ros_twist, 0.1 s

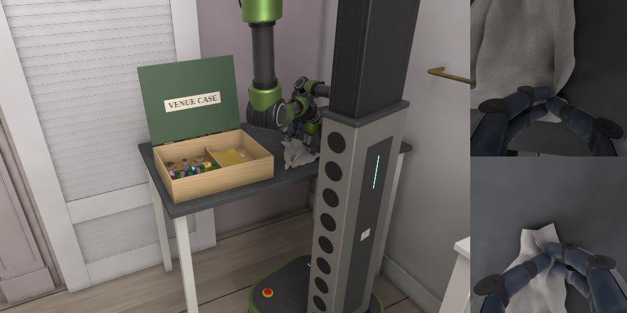R 369 -194 35, 0 3 -100, 0 -100 -3, 0, tips 0 -6 142, 12 4 145, -12 7 144. L 219 -181 33, 0 -1 -100, -15 -99 1, 0, tips 0 5 142, 12 -5 144, -12 -7 145. Base. Camera -668 861 715, 72 -51 -46, -60 -80 -4

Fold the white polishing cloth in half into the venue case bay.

right_twist: {linear: {x: 0.002, y: 0.002, z: 0.058}, angular: {x: -0.03, y: 0.04, z: -0.16}}
right_gripper: {position: 0.000}
right_thumb: {thumb_x: 0.000, thumb_y: 0.000, thumb_z: 0.000}
right_index: {index_x: 0.000, index_y: 0.000, index_z: 0.000}
right_middle: {middle_x: 0.000, middle_y: 0.000, middle_z: 0.000}
left_twist: {linear: {x: -0.002, y: 0.014, z: 0.054}, angular: {x: 0.02, y: -0.04, z: 0.04}}
left_gripper: {position: 0.000}
left_thumb: {thumb_x: 0.000, thumb_y: 0.000, thumb_z: 0.000}
left_index: {index_x: 0.000, index_y: 0.000, index_z: 0.000}
left_middle: {middle_x: 0.000, middle_y: 0.000, middle_z: 0.000}
cmd_vel: {linear: {x: 0.000, y: 0.000}, angular: {z: 0.00}}
